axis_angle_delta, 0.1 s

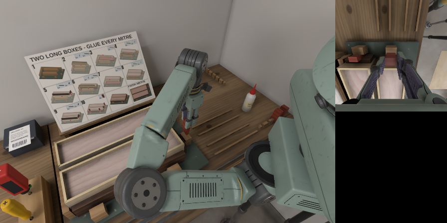R 473 -177 162, 0 0 -100, -71 71 0, 29. Base. Camera 414 300 693, 19 -67 -71, -96 -27 -1

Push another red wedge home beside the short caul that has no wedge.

position: 0.1 0.1 -1.6; gripper: 1.5
base: 0.0 0.0 0.0
